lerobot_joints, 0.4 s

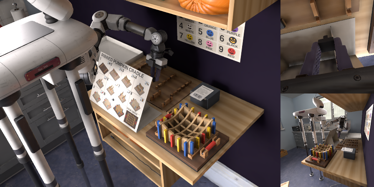R joints -36 109 87 121 59 85 -79, 550 -176 171, -24 2 -97, -6 -100 0, 25. Torso joints 676. Base. Camera -325 -1027 1034, 52 59 -62, 68 -72 -11
{"j1.pos": -36.2, "j2.pos": 108.5, "j3.pos": 87.2, "j4.pos": 121.3, "j5.pos": 58.8, "j6.pos": 85.4, "j7.pos": -79.5, "grip.pos": 23, "t1.pos": 676.1, "forward.pos": 0.0, "left.pos": 0.0, "turn_left.pos": 0.0}

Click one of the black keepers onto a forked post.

{"j1.pos": -19.0, "j2.pos": 109.3, "j3.pos": 90.1, "j4.pos": 113.4, "j5.pos": 58.3, "j6.pos": 82.6, "j7.pos": -87.9, "grip.pos": 0, "t1.pos": 676.2, "forward.pos": 0.0, "left.pos": 0.0, "turn_left.pos": 0.0}
